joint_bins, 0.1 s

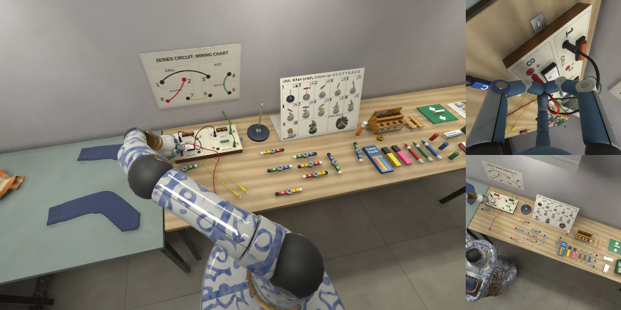R joints -51 74 -36 59 -3 53 100, 644 213 69, 34 -50 -80, 40 -69 60, 3, tips 0 -8 130, 9 4 133, -9 4 132. Torso joints 577. Base. Head -14 53. Camera 12 133 813, 58 -15 -80, -24 -97 0

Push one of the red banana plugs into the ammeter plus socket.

128 128 128 128 128 128 128 0 128 128 128 128 128 128 128 128 128 128 128 128 128 128 128
